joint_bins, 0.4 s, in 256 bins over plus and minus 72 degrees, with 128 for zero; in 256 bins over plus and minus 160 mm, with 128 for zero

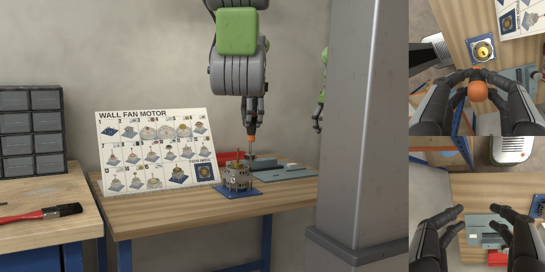R joints 29 -15 86 37 53 -139 -66, 457 -403 206, 0 0 -100, 0 100 0, 48, tips 19 -32 146, 18 32 147, -18 32 147, -18 -32 147. L joints -36 13 76 15 131 133 -31, 496 -102 242, 0 0 -100, 95 -30 -1, 8, tips 19 13 146, 18 -11 146, -18 -11 146, -18 12 146. Torso joints 845. Base. Camera -519 538 423, 89 -41 -19, -42 -91 1

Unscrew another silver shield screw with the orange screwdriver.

128 128 129 128 129 127 128 96 128 128 128 128 128 128 128 128 128 128 128 128 128 130 127 127 128 128 44 0 128 128 128 128 128 128 128 128 128 128 128 128 126 128 128 128
